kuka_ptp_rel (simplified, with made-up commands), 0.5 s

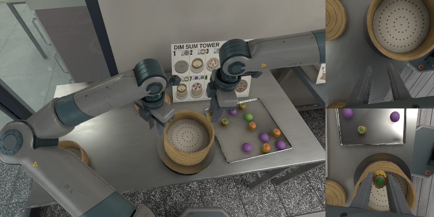R joints 127 5 -105 99 -54 76 -8, 482 78 243, 0 -1 -100, -100 -4 0, 30. L joints 106 58 -79 128 113 -104 31, 435 286 226, 0 -1 -100, -68 -73 1, 34. Torso joints 579. Base. Camera 122 256 802, 57 1 -82, 0 -100 -1

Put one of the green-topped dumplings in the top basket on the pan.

R: PTP_REL {A1 -1.94, A2 -12.58, A3 2.03, A4 -9.13, A5 -0.21, A6 -0.66, A7 0.29}
R: GRIP(28.6)
L: PTP_REL {A1 -5.67, A2 13.31, A3 1.48, A4 -5.78, A5 -7.57, A6 -2.53, A7 -31.80}
